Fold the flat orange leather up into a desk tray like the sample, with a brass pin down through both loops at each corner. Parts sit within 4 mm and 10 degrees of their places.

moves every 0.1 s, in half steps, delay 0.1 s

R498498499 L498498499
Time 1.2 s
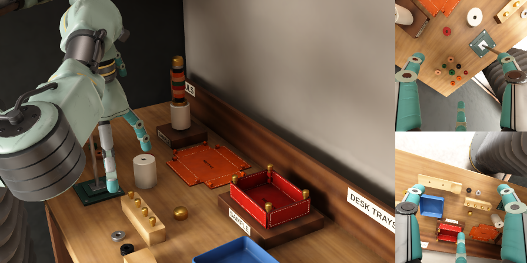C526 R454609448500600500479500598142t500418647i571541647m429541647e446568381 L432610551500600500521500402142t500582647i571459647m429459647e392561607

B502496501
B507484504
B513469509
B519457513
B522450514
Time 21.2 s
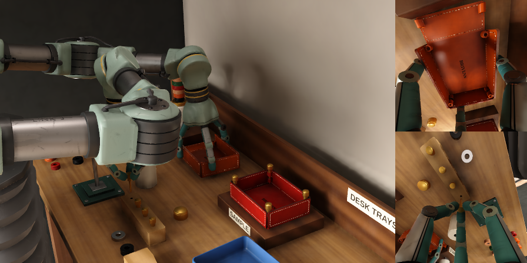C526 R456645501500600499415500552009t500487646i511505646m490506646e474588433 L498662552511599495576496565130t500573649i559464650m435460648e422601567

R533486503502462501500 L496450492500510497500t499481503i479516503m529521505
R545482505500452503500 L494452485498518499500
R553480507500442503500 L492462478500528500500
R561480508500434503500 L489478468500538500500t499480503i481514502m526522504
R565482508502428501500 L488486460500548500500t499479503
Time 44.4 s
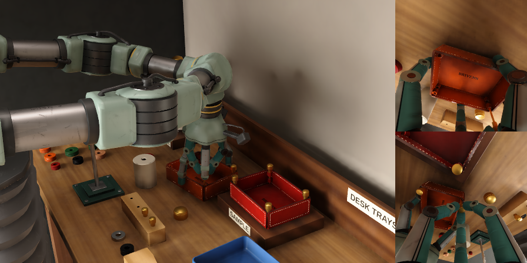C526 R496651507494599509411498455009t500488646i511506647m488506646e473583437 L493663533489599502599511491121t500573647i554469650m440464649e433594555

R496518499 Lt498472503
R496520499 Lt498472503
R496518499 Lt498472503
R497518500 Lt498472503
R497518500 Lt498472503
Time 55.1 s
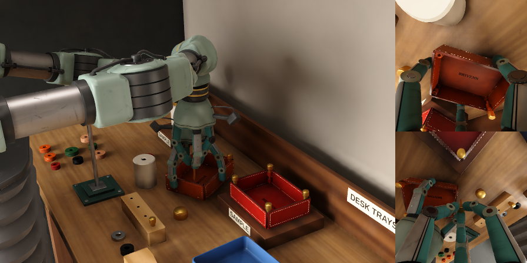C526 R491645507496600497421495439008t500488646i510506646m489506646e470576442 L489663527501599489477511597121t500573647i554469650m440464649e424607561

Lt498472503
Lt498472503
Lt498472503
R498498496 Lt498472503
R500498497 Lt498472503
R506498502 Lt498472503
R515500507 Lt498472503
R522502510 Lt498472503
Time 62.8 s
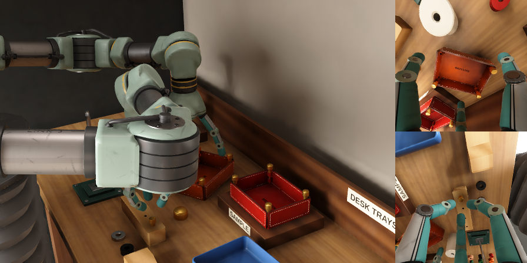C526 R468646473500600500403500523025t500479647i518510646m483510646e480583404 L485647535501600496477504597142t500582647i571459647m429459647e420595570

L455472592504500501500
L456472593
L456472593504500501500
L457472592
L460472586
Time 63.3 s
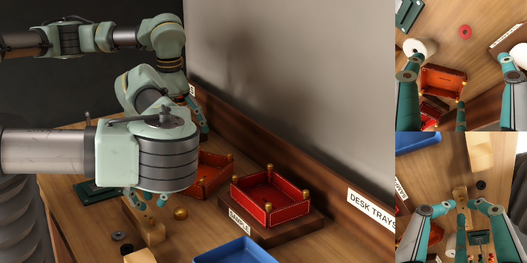C526 R468646473500600500403500523025t500479647i518510646m483510646e480583404 L475641558500600498477502597142t500582647i571459647m429459647e408589581

L463476575503500500500
L470480560
L478486544
L486490527502500501500
L492494514502500501500
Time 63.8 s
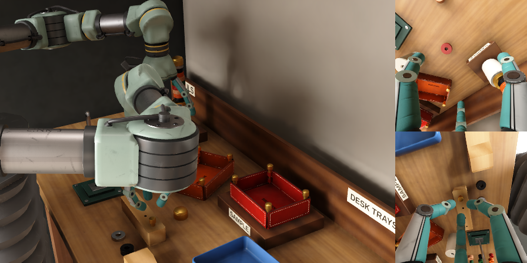C526 R468646473500600500403500523025t500479647i518510646m483510646e480583404 L469638570501600499477501597142t500582647i571459647m429459647e400586586

L496494502
hold
L498496496
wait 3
R498498499 L500498497
R500498500
hold
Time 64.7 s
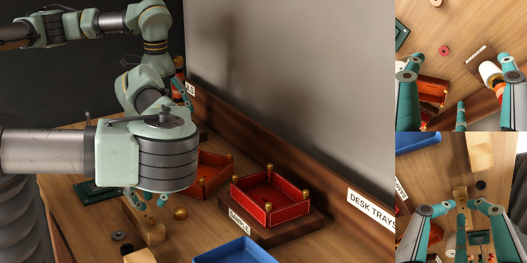C526 R468646473500600500403500523025t500479647i518510646m483510646e480583404 L469637572500600500477500597142t500582647i571459647m429459647e400585586

hold
hold
R497506498 L498496496
R497518498
R498532499
R500538497
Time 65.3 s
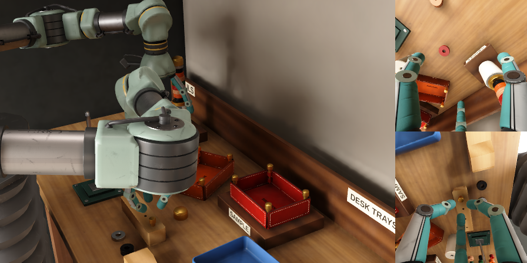C526 R468650474500600500403500523025t500479647i518510646m483510646e480585404 L469637572500600500477500597142t500582647i571459647m429459647e400585586

R500538497
R500532497t500505499i497498500m503499500
R500526497i496497500m504498500
R498520499t500505500
R497512498t500504500i496497500m504498500
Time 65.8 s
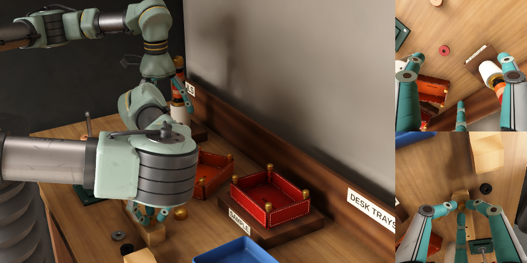C526 R468657474500600500403500523016t500484646i514508647m486508646e479590405 L469637572500600500477500597142t500582647i571459647m429459647e400585586

Rt500504500i496498500m504498500
Rt500505500i496498500m504498500
Rt500502500i498499500m504498500
Rt500502499i496498498m503498498
Rt500508495i488493492m511493493
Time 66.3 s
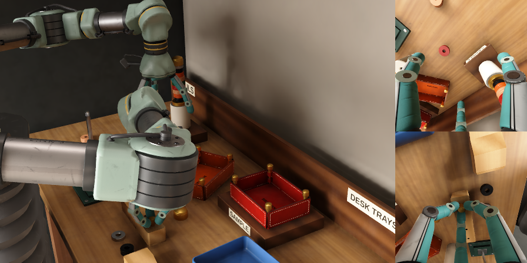C526 R468657474500600500403500523011t500487647i512507647m489507647e479591405 L469637572500600500477500597142t500582647i571459647m429459647e400585586

Rt500514492i481489487m518490488
Rt500512494i485491491m514492491
hold
R498494499t500511495
R498488499
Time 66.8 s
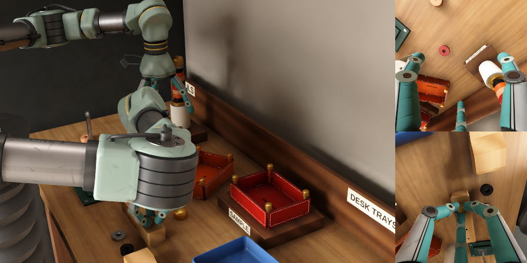C526 R468657474500600500403500523008t500488646i511507646m490506646e479591404 L469637572500600500477500597142t500582647i571459647m429459647e400585586

R498478499
R498466499
R500456497
R500454497
R498456496
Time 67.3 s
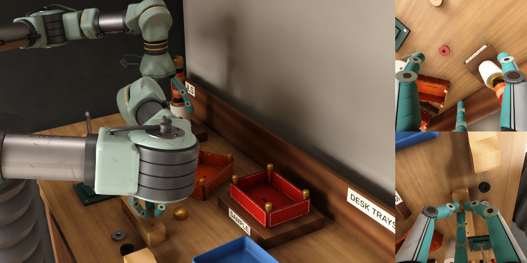C526 R468650474500600500403500524008t500488646i511507646m490506646e480586404 L469637572500600500477500597142t500582647i571459647m429459647e400585586

R497464498
R497474498
R498484499
hold
hold
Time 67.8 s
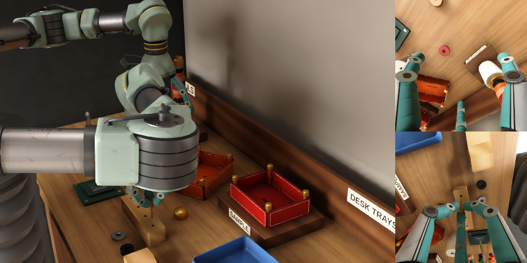C526 R468646474500600500403500523008t500488646i511507646m490506646e480583404 L469637572500600500477500597142t500582647i571459647m429459647e400585586

hold
R498486496
R499474502
R499466520501504498500t500511494i486490492m513493492
R501470544502510497500
R501478575505516497500
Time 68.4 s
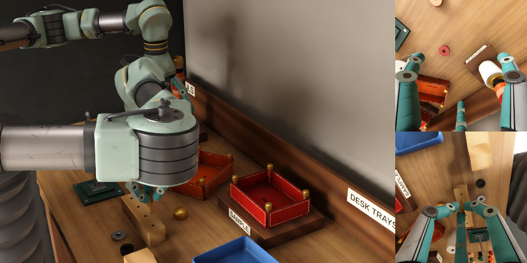C526 R468642476500600500403500525008t500488646i511506646m490506646e480580407 L469637571500600500477500597142t500582647i571459647m429459647e400585586

R502486597505520497500 L498498499
R502490612507524498500
R502494619508526496500
R502496622508526496500
R502498622508526496500t500513493i484489490m515492491
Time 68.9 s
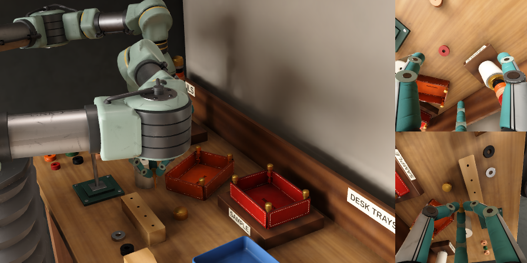C526 R469640501503600505409501542008t500488646i511506646m490506646e476581428 L469637572500600500477500597142t500582647i571459647m429459647e400585586

R503498615508524496500t500514492i482488488m517491489
R503500605508522496500t500516491i480487486m519490487
R502512578508516496500
R500526551505512497500
R500532523504506498500
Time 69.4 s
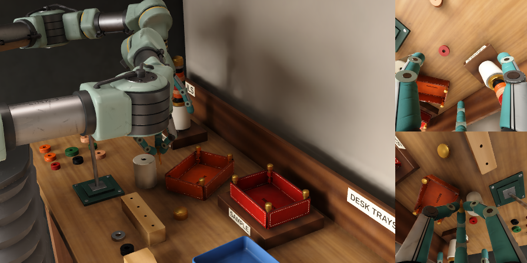C526 R470641521505600508416500554008t500488646i511506646m490506645e468583446 L469637572500600500477500597142t500582647i571459647m429459647e400585586

R499530507
hold
hold
hold
R497498498
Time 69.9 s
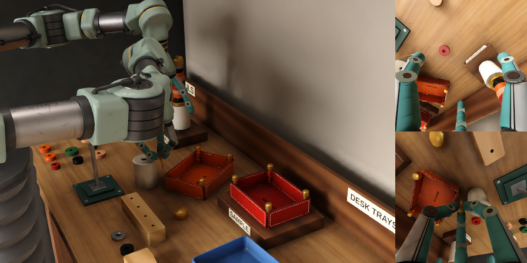C526 R470646524506599509417500556008t500488646i511506646m490506645e467586447 L469637572500600500477500597142t500582647i571459647m429459647e400585586

hold
R499498494
R506498489
R514498483502500501500
R519500479500500503500
R520502478
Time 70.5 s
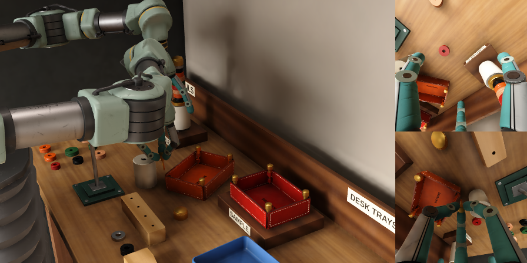C526 R472646522506599510417499556008t500488646i511506646m490506645e468586445 L469637572500600500477500597142t500582647i571459647m429459647e400585586

R514506483
R507508491
R501510496m518489488
R500508497
R498508499
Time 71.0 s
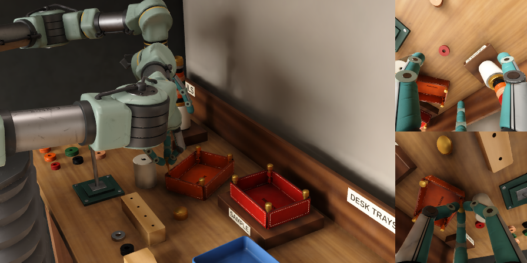C526 R474649520505599509417499556008t500488646i511506646m490506645e469587444 L469637572500600500477500597142t500582647i571459647m429459647e400585586

R498506499
R498504499t500511494i486490491m512493493
hold
hold
hold
R500504497
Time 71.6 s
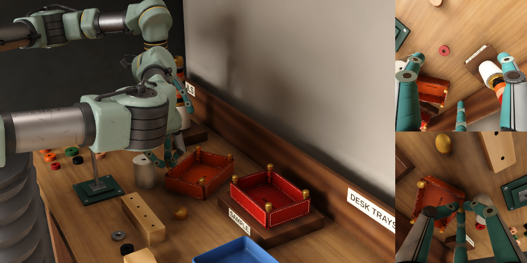C526 R475650520505599509417499556008t500488646i511506646m490506646e468588444 L469637572500600500477500597142t500582647i571459647m429459647e400585586

R498510499
R498516499
R498516499
R500518500
R500518500e491524508
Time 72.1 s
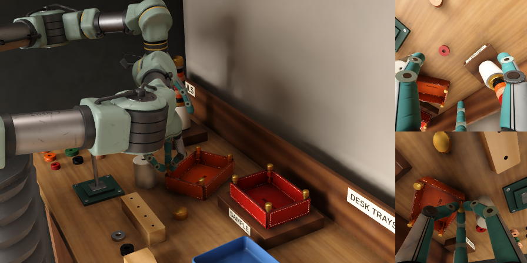C526 R475654521505599509417499556008t500488646i511506646m490506646e468590445 L469637572500600500477500597142t500582647i571459647m429459647e400585586

R499516502
R498514499
R498508499
hold
hold
